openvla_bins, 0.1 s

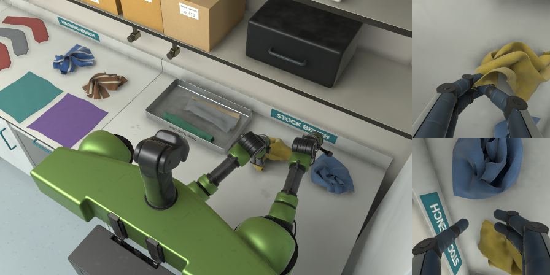R 435 65 1667, 19 37 91, -57 80 -21, 40, tips 0 -29 146, 12 28 147, -12 28 146. L 221 97 1669, 9 55 83, 56 -72 41, 0, tips 0 2 145, 12 -4 147, -12 -1 146. Base. Camera 1437, -1 -64 -77

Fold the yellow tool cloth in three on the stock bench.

127 128 129 127 128 126 82 128 128 128 128 128 128 128 128 128 125 128 128 129 126 126 0 128 128 128 128 128 128 128 128 128 128 128 128
